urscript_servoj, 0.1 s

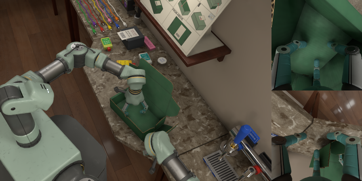R joints 72 56 -77 138 -153 105 143, 428 -215 60, 38 9 -92, 8 99 13, 62, tips 0 -39 141, 34 19 141, -34 19 141. L joints 84 17 -92 88 -128 103 96, 517 44 16, 1 0 -100, 54 84 0, 66, tips 0 41 145, 35 -19 144, -37 -21 145. Torso joints 314. Base. Camera -51 -444 1075, 48 41 -77, 71 -70 7
servoj([1.2570, 0.9750, -1.3484, 2.4012, -2.6647, 1.8294, 2.4944]) # right
rq_move(144) # right
set_thumb([0.000, -0.039, 0.141]) # right
set_index([0.034, 0.019, 0.141]) # right
set_middle([-0.034, 0.019, 0.141]) # right
servoj([1.4599, 0.3035, -1.6140, 1.5355, -2.2426, 1.7941, 1.6820]) # left
rq_move(136) # left
set_thumb([0.000, 0.041, 0.145]) # left
set_index([0.035, -0.019, 0.144]) # left
set_middle([-0.037, -0.021, 0.145]) # left
set_torso([0.314])
set_base([0.000, 0.000, 0.0000])

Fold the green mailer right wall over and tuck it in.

servoj([1.2970, 0.8754, -1.3605, 2.4081, -2.7070, 1.9110, 2.5444]) # right
set_middle([-0.034, 0.019, 0.140]) # right
servoj([1.4368, 0.3030, -1.6232, 1.5254, -2.2519, 1.7764, 1.6811]) # left
rq_move(122) # left
set_thumb([0.000, 0.045, 0.147]) # left
set_index([0.039, -0.022, 0.147]) # left
set_middle([-0.039, -0.022, 0.146]) # left
